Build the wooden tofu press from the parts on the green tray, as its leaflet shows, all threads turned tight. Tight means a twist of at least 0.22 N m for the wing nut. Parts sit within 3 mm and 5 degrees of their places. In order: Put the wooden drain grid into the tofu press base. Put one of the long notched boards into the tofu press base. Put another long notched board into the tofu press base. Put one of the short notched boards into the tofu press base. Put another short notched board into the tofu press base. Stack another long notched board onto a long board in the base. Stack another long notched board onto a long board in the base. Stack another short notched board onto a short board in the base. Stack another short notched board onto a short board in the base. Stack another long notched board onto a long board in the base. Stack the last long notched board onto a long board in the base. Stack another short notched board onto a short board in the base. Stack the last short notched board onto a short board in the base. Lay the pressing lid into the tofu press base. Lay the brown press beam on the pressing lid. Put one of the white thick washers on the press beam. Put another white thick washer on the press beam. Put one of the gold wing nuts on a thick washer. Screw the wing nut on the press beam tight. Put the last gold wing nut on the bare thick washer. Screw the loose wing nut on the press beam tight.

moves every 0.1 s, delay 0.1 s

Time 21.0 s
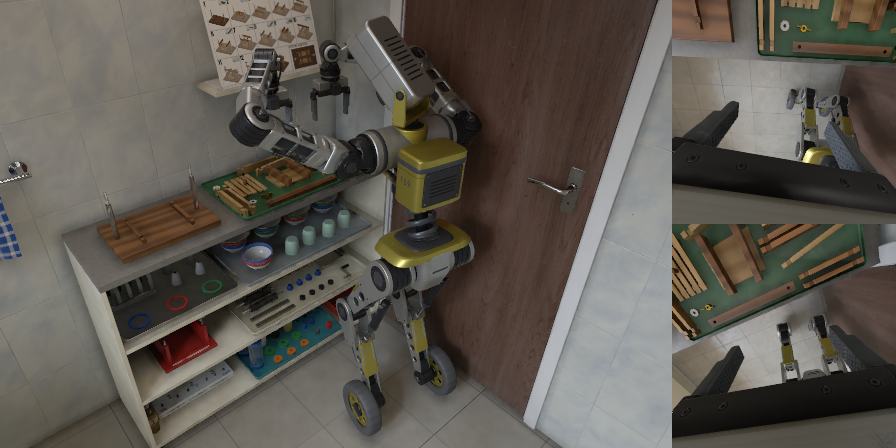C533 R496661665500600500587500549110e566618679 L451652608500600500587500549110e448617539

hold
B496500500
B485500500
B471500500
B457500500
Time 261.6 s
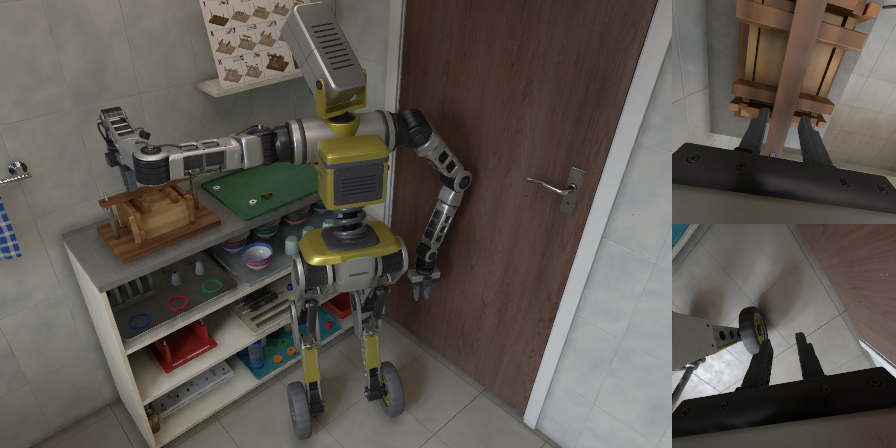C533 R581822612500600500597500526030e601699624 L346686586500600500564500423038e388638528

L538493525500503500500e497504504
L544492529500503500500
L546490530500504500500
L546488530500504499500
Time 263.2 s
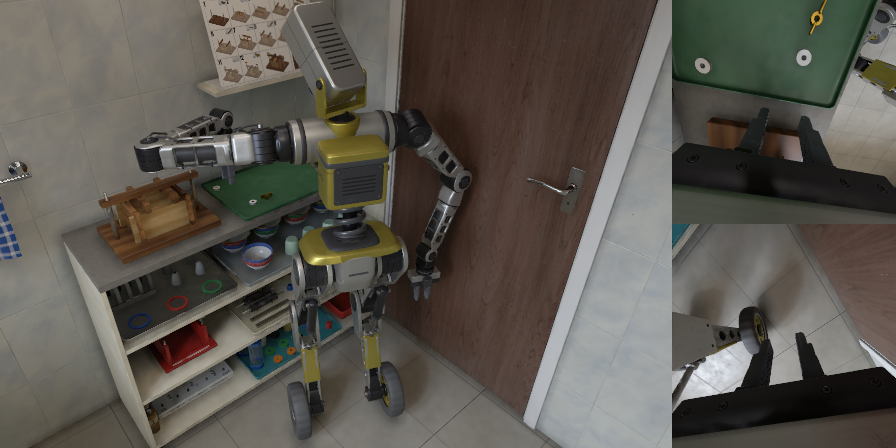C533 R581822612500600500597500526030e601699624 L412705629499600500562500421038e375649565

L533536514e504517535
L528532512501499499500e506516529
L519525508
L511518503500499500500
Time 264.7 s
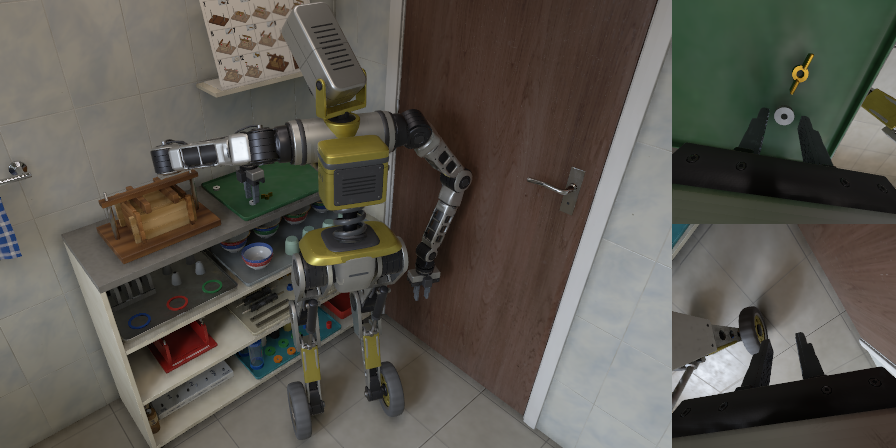C533 R581822612500600500597500526030e601699624 L427727635500600500564500423038e378661583

L500506500
hold
hold
hold
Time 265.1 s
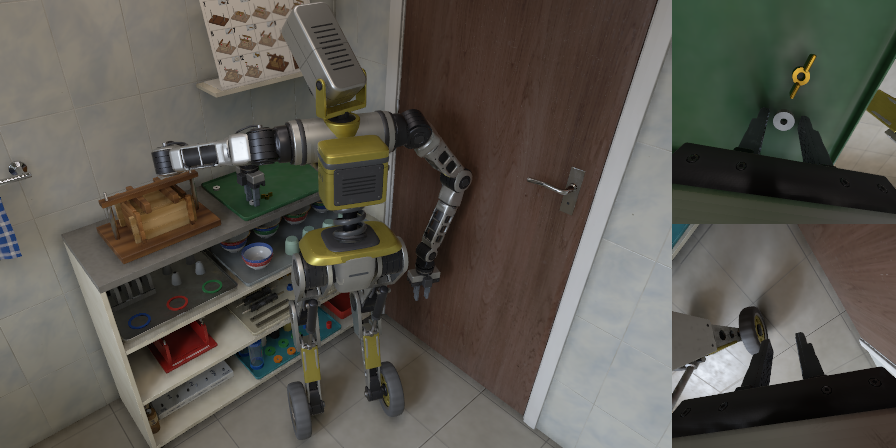C533 R581822612500600500597500526030e601699624 L427729635500600500564500423038e379662584

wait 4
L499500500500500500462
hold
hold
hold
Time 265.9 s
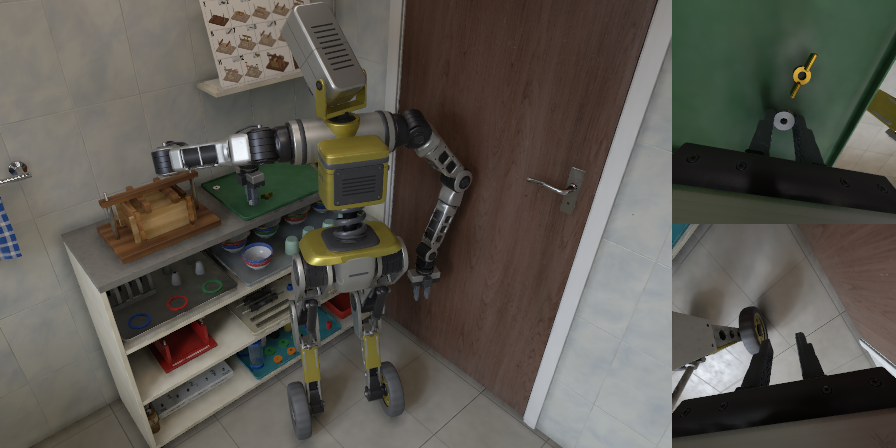C533 R581822612500600500597500526030e601699624 L427729635500600500564500423024e378662583

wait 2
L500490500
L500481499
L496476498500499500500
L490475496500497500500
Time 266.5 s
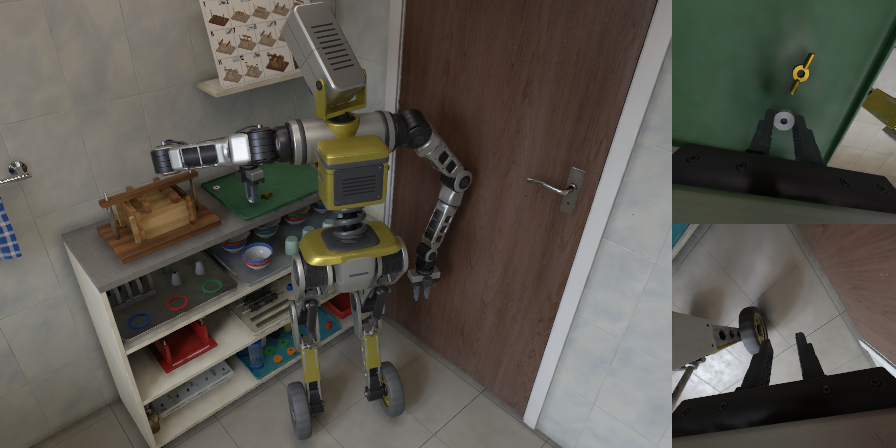C533 R581822612500600500597500526030e601699624 L427725635500600500564500423024e378661583

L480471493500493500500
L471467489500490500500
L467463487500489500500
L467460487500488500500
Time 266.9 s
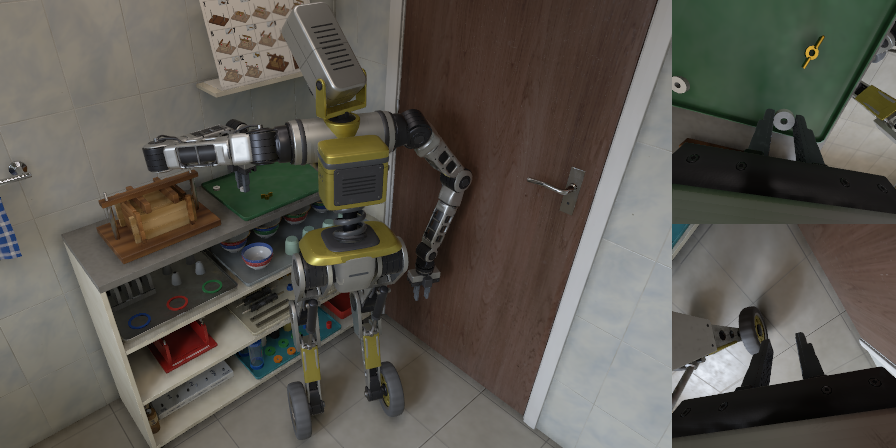C533 R581822612500600500597500526030e601699624 L419713632500600501571501430025e376654574

L467459487499488500500
L466459487499488500500
L465460487500488500500
L466460486500489500500
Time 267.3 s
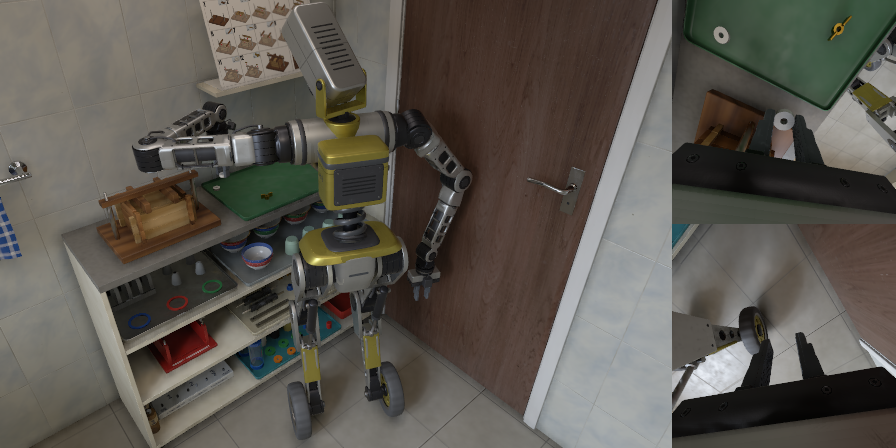C533 R581822612500600500597500526030e601699624 L404695626500600500583500444024e376646560

L466461486499489500500
L467464487499489500500
L471470488500491500500
L477478490500493501500
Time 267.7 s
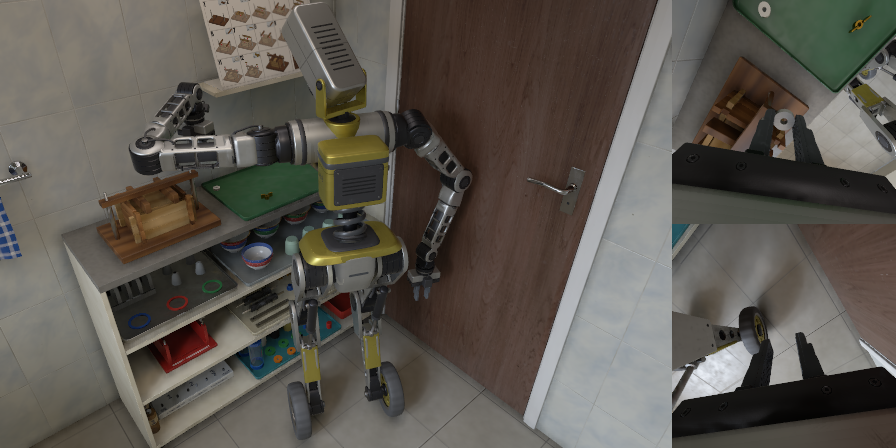C533 R581822612500600500597500526030e601699624 L389678620501600500591500458024e377643552

L484490493500495501500
L490499496500497500500
L495502498
hold
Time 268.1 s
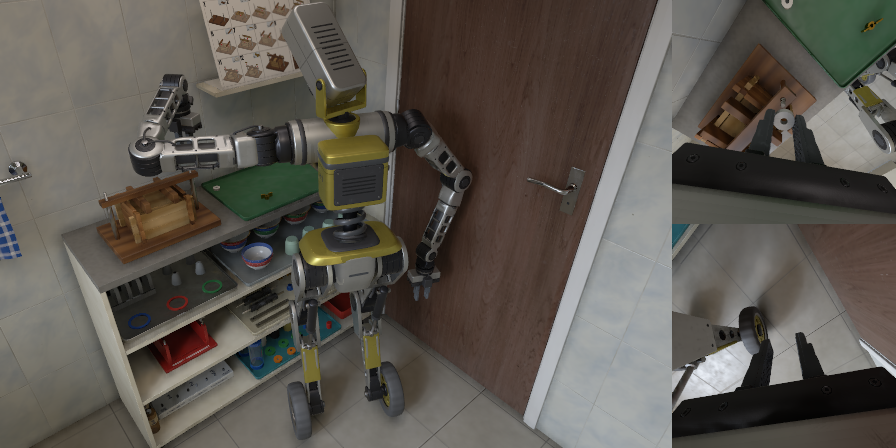C533 R581822612500600500597500526030e601699624 L382672617500600501594500466024e378642549

hold
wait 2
L502509500
L503517500
L501517500
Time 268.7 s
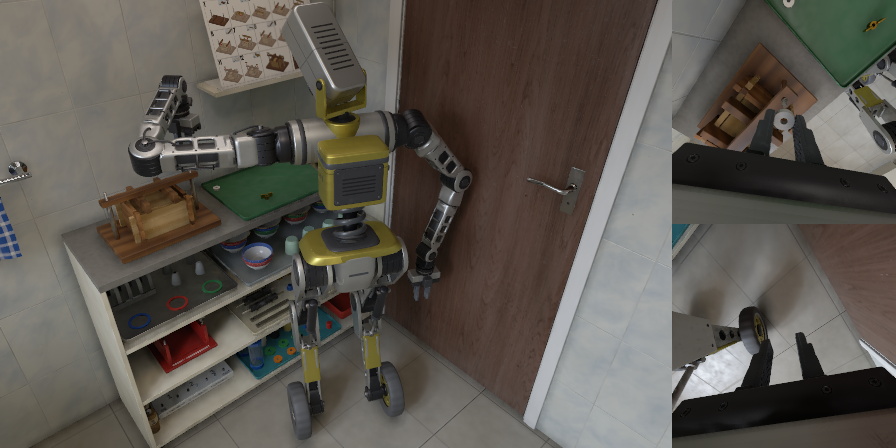C533 R581822612500600500597500526030e601699624 L382674617500600500594500466024e378642548

L500514501
L500511501
L500509500
L500507500
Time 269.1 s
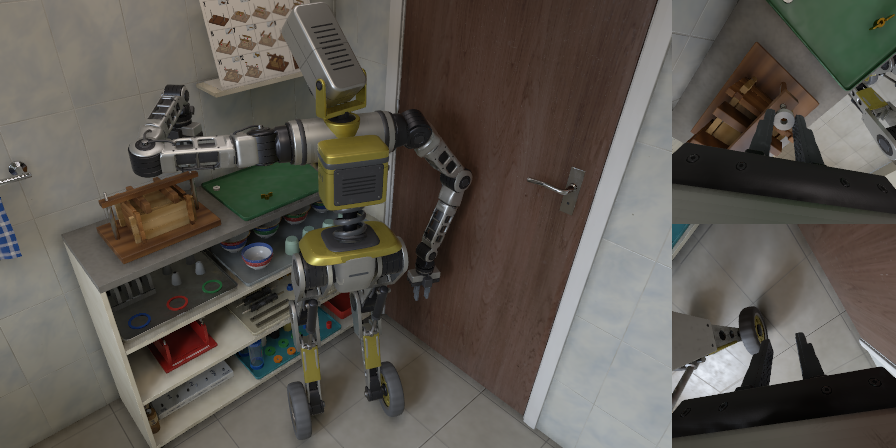C533 R581822612500600500597500526030e601699624 L382681617500600500594500466024e379642547

L500505500
L500504500
L501504499
hold
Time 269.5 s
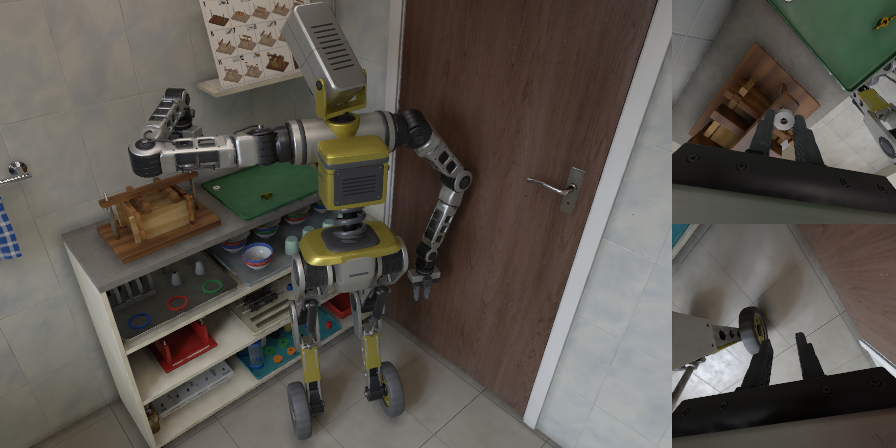C533 R581822612500600500597500526030e601699624 L382683617500600501594500466024e379642546

L501501499499500500500
hold
hold
L500505499
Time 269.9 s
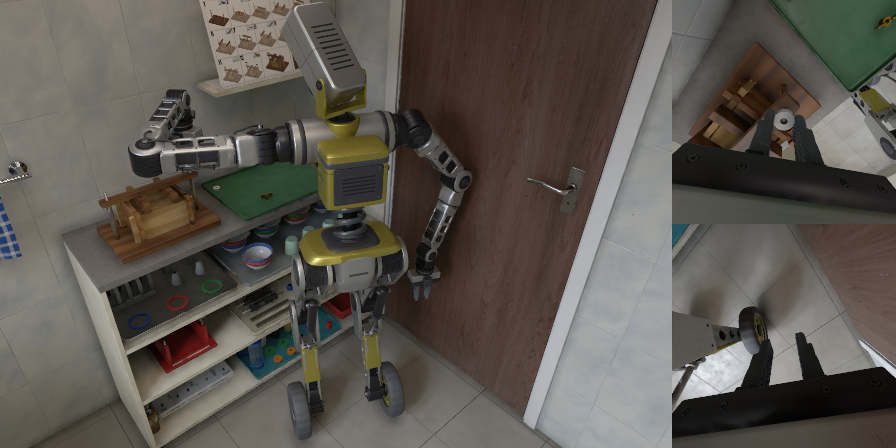C533 R581822612500600500597500526030e601699624 L382684617500600500594500466024e379642546

L500510499
L501512499
L501510499
L501507499
